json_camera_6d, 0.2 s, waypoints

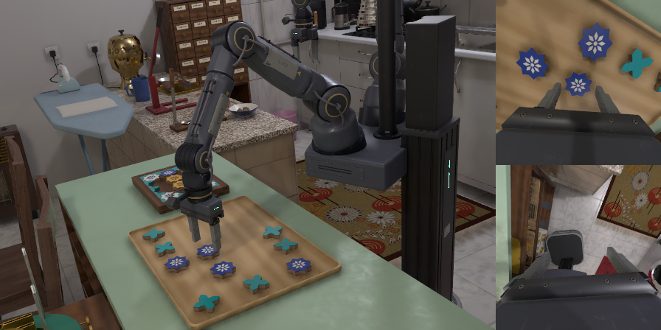R 220 -398 1978, 11 92 36, 63 -35 69, 110. L -105 191 1321, 11 92 37, -72 -18 67, 67. Base. Camera 694, -11 -92 -36
{"right": {"position": [0.220, -0.398, 1.978], "rotation": [-0.765, -0.156, 0.625, 0.635, -0.347, 0.691], "gripper": 0.110}, "left": {"position": [-0.105, 0.191, 1.321], "rotation": [-0.682, 0.336, -0.650, -0.724, -0.182, 0.665], "gripper": 0.067}, "base": [0.000, 0.000, 0.000]}

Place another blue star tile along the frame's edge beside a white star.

{"right": {"position": [0.220, -0.398, 1.978], "rotation": [-0.765, -0.157, 0.625, 0.635, -0.346, 0.691], "gripper": 0.110}, "left": {"position": [-0.102, 0.210, 1.329], "rotation": [-0.682, 0.335, -0.650, -0.724, -0.182, 0.665], "gripper": 0.067}, "base": [0.000, 0.000, -0.001]}
